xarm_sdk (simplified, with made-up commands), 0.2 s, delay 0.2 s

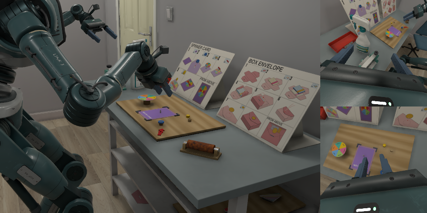R 480 -147 121, 54 37 -76, 57 -82 1, 35. L 367 394 242, 55 -64 -54, -77 -64 -3, 110. Base. Camera 126 -1200 456, 29 90 -33, 95 -30 1
right.set_servo_cartesian([479.9, -146.6, 120.7, 179.2, -40.9, 35.2])
right.set_gripper_position(268)
left.set_servo_cartesian([366.7, 394.3, 241.5, -176.7, -57.5, -53.3])
left.set_gripper_position(850)
base.move(0.0, 0.0, 0.0)

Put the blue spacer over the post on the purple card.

right.set_servo_cartesian([460.0, -170.7, 93.9, 180.0, -36.3, 17.6])
base.move(-0.2, -0.2, 0.0)
